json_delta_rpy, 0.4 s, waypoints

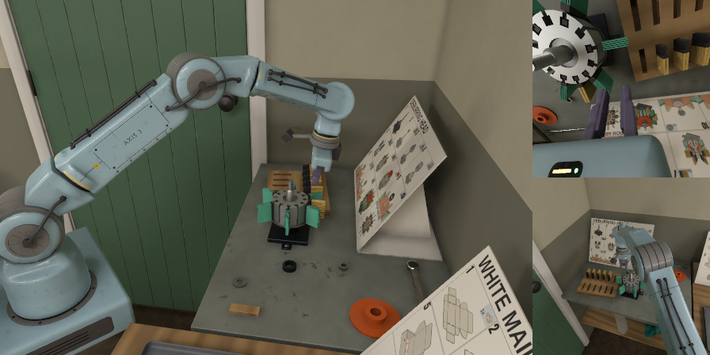R 681 -106 135, -12 12 -99, 69 72 1, 17. Camera 63 -749 606, 52 71 -47, 81 -59 -1

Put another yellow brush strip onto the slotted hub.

{"arm": {"position": {"x": 53.1, "y": 62.0, "z": -26.9}, "rotation": {"roll": -2.3, "pitch": -2.0, "yaw": 3.2}}}
